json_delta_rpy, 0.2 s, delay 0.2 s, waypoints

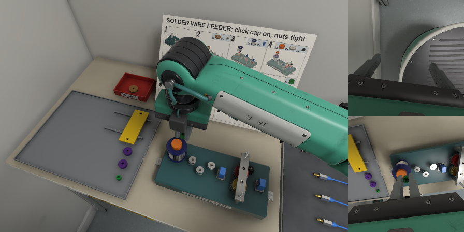R 521 -135 1007, 0 1 -100, -10 -99 -1, 13. L 185 247 433, 16 -1 -99, -20 -98 -2, 110. Camera 261 -185 1434, 58 16 -80, 22 -97 -3

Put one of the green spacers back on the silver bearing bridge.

{"right": {"position": {"x": 5.1, "y": -121.9, "z": -4.6}, "rotation": {"roll": -0.5, "pitch": 0.1, "yaw": 0.1}, "grip": 0.00}, "left": {"position": {"x": -0.2, "y": 0.6, "z": -0.3}}}
